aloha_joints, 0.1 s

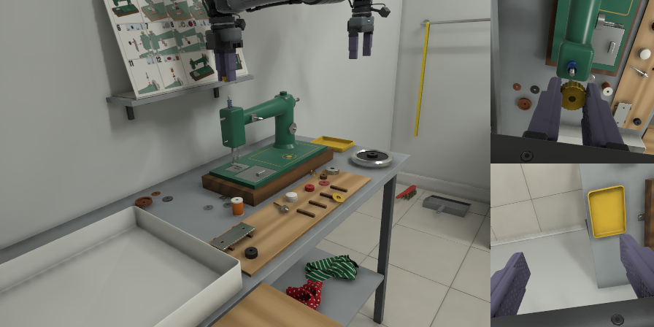R joints 61 84 -123 129 -35 -36 116, 159 -365 331, 0 0 -100, 0 100 0, 94. L joints -24 2 -9 120 -15 -96 114, 284 179 327, 0 0 -100, -100 0 0, 24. Torso joints 767. Base. Camera -430 854 449, 66 -66 -36, -73 -68 -7
[-0.416, 0.037, -0.151, 2.097, -0.268, -1.683, 1.994, 0.26, 1.065, 1.473, -2.154, 2.257, -0.619, -0.636, 2.032, 1.00, 0.767, 0.000, 0.000, 0.000]

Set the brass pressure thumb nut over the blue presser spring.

[-0.416, 0.041, -0.153, 2.089, -0.267, -1.675, 1.996, 0.20, 1.065, 1.473, -2.154, 2.257, -0.620, -0.636, 2.032, 1.00, 0.767, 0.000, 0.000, 0.000]
